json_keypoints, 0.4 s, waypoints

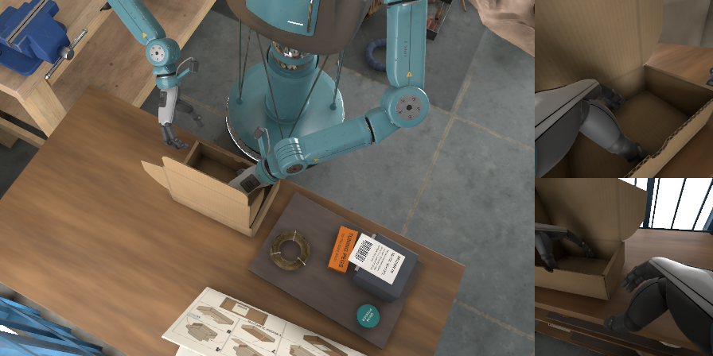R 472 -84 47, 2 65 -76, 100 -8 -4, 60, tips 15 9 124, 21 84 125, 4 84 125. L 560 68 36, -5 -50 -87, -98 21 -6, 88, tips 15 5 124, 21 -98 126, 4 -98 125. Base. Camera 952 346 1252, -35 -15 -92, -46 89 3
{"right": {"points": [469.8, -162.1, 138.1, 432.3, -80.8, 48.6, 512.4, -87.6, 45.1], "thumb": [15.3, 8.9, 124.3], "index": [21.1, 84.5, 125.1], "middle": [4.1, 84.3, 125.0]}, "left": {"points": [566.1, 127.6, 140.1, 507.1, 78.9, 33.0, 612.8, 56.6, 39.5], "thumb": [14.6, 5.0, 124.5], "index": [20.9, -98.2, 125.6], "middle": [4.2, -98.4, 125.5]}, "base": [0.0, 0.0, 0.000]}

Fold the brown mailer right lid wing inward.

{"right": {"points": [493.8, -178.5, 158.4, 470.5, -94.2, 67.0, 549.8, -105.8, 71.4], "thumb": [15.4, 9.3, 124.3], "index": [21.1, 84.4, 125.1], "middle": [4.1, 84.5, 125.0]}, "left": {"points": [565.0, 129.5, 120.3, 507.7, 78.7, 13.1, 614.5, 60.3, 19.7], "thumb": [14.3, 4.4, 124.5], "index": [20.3, -97.6, 125.6], "middle": [4.2, -98.7, 125.5]}, "base": [-0.1, 0.1, 0.000]}
